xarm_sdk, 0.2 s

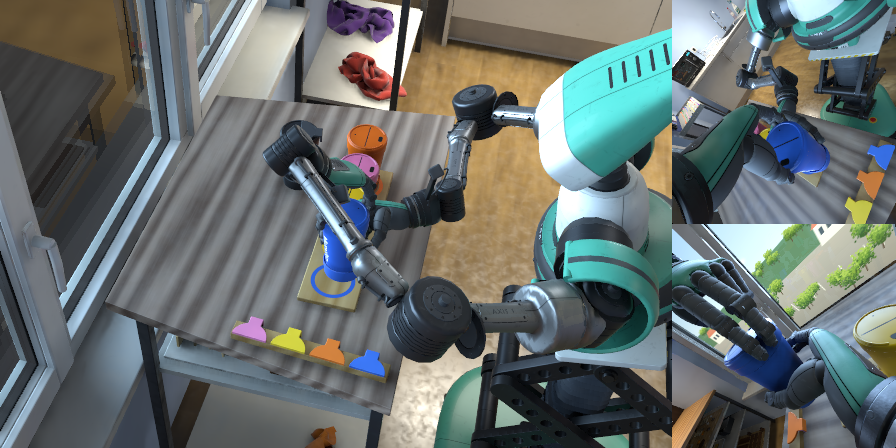R 481 108 191, 36 91 -19, 93 -37 0, 66, tips 17 5 124, 24 86 125, 6 85 125, -10 43 56, -22 42 51. L 482 107 261, -3 0 -100, 61 79 -1, 73, tips 2 -4 125, 27 -92 126, 9 -93 125, -10 -43 56, -22 -42 51. Base. Camera 312 1131 1333, 12 -68 -72, -97 -23 5
right.set_servo_cartesian([481.1, 107.7, 190.6, -179.0, -79.2, 67.6])
right.set_gripper_position(581)
right.move_thumb(16.7, 4.9, 124.3)
right.move_index(23.8, 86.3, 125.2)
right.move_middle(5.5, 84.8, 124.7)
right.move_ring(-9.8, 42.8, 55.7)
right.move_little(-21.9, 41.9, 50.9)
left.set_servo_cartesian([482.3, 107.1, 260.9, -179.1, -1.3, 142.2])
left.set_gripper_position(647)
left.move_thumb(1.7, -4.4, 124.6)
left.move_index(26.7, -91.7, 126.3)
left.move_middle(8.7, -93.4, 125.4)
left.move_ring(-10.5, -42.8, 55.8)
left.move_little(-22.1, -41.9, 51.2)
base.move(0.0, 0.0, 0.0)

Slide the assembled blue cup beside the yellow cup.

right.set_servo_cartesian([479.7, 106.2, 191.2, -179.2, -79.2, 68.0])
right.set_gripper_position(733)
right.move_thumb(15.7, -4.1, 123.4)
right.move_index(23.8, 98.3, 125.2)
right.move_middle(6.5, 98.8, 124.7)
right.move_ring(-9.8, 41.8, 59.7)
right.move_little(-21.9, 40.9, 53.9)
left.set_servo_cartesian([482.5, 106.9, 261.4, -179.2, -1.1, 142.0])
left.set_gripper_position(519)
left.move_thumb(16.7, -59.4, 115.6)
left.move_index(21.8, -63.0, 124.6)
left.move_middle(6.7, -61.7, 118.3)
left.move_ring(-10.7, -43.1, 55.5)
left.move_little(-21.5, -41.1, 50.8)
base.move(-0.1, 0.1, 0.0)
